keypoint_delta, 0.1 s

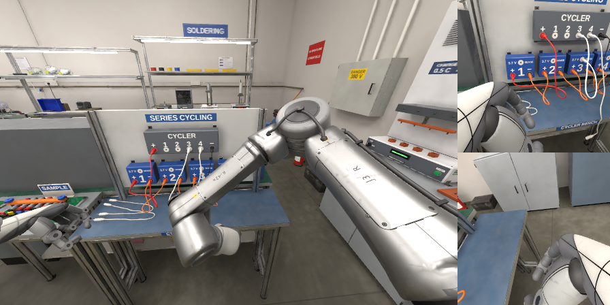R -26 472 353, -30 68 67, 91 41 0, 12, tips 16 31 123, 18 71 124, 7 47 80, -11 44 72. L -389 377 274, 57 82 10, 17 0 -98, 11, tips 17 -31 122, 18 -70 123, 7 -47 80, -11 -43 71. Base. Camera 1339, 0 44 90, 100 0 0

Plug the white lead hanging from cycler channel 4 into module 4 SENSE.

R505509500496502496486502493t500500500i500500500m500500499r500500500 L500500500499500504500500495t500500500i500500500m500500500r500500500
